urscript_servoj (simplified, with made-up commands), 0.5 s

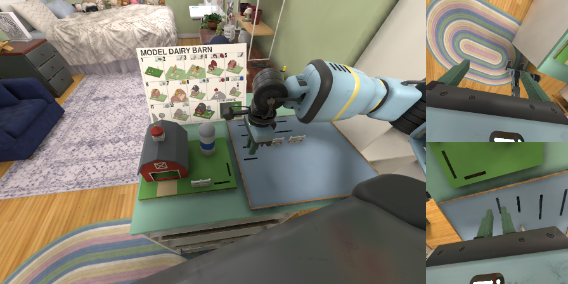R joints 115 53 -88 118 -93 90 -15, 451 -236 83, -1 0 -100, 98 -19 -1, 18. L joints 150 78 -106 119 103 -100 41, 403 397 205, 0 0 -100, 0 -100 0, 110. Torso joints 379. Base. Head -18 50. Camera 198 -24 477, 61 -20 -77, -31 -95 0
right: servoj([2.0017, 0.9286, -1.5370, 2.0530, -1.6166, 1.5662, -0.2536])
right: rq_move(214)
left: servoj([2.6218, 1.3649, -1.8427, 2.0698, 1.7949, -1.7468, 0.7104])
left: rq_move(0)
set_torso([0.379])
set_base([0.000, 0.000, 0.0000])
set_head([-0.3139, 0.8717])

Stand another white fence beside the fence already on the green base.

right: servoj([1.9673, 1.1234, -1.5091, 1.9083, -1.6299, 1.5518, -0.6007])
left: servoj([2.6216, 1.3645, -1.8430, 2.0689, 1.7945, -1.7469, 0.7100])
